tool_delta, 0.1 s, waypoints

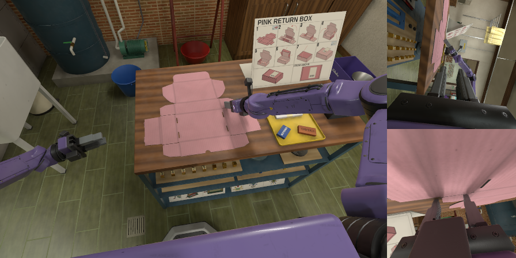R 179 650 560, -26 70 67, -94 -3 -33, 50. L -343 597 341, 92 0 38, 0 -100 0, 24. Base. Head -9 57. Camera 1490, 0 84 54, 100 0 0

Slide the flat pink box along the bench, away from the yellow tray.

R513551494500501500500 L501499501501500500500 B500500500 E504499
